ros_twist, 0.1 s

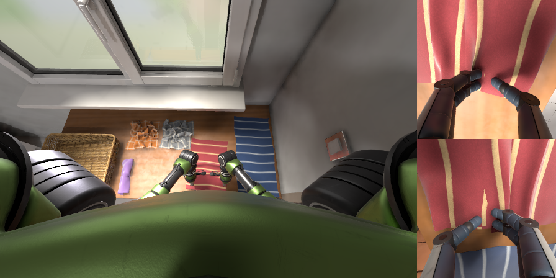R 218 -95 18, 5 0 -100, 100 -1 5, 17, tips 0 -17 145, 12 17 146, -12 17 146. L 222 98 17, 5 0 -100, -100 0 -5, 16, tips 0 17 145, 12 -16 146, -12 -16 146. Base. Head 0 69. Camera 86 0 1010, 36 0 -93, 0 -100 0

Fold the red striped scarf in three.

right_twist: {linear: {x: 0.018, y: -0.002, z: 0.003}, angular: {x: 0.01, y: 0.05, z: 0.00}}
right_gripper: {position: 0.077}
right_thumb: {thumb_x: 0.000, thumb_y: -0.128, thumb_z: -0.018}
right_index: {index_x: 0.000, index_y: 0.085, index_z: 0.000}
right_middle: {middle_x: 0.000, middle_y: 0.129, middle_z: -0.020}
left_twist: {linear: {x: 0.016, y: -0.002, z: -0.001}, angular: {x: 0.00, y: 0.04, z: 0.00}}
left_gripper: {position: 0.076}
left_thumb: {thumb_x: 0.000, thumb_y: 0.131, thumb_z: -0.017}
left_index: {index_x: 0.000, index_y: -0.107, index_z: -0.004}
left_middle: {middle_x: 0.000, middle_y: -0.130, middle_z: -0.015}
cmd_vel: {linear: {x: 0.000, y: 0.000}, angular: {z: 0.00}}
head: {pan: 0.00, tilt: 0.00}
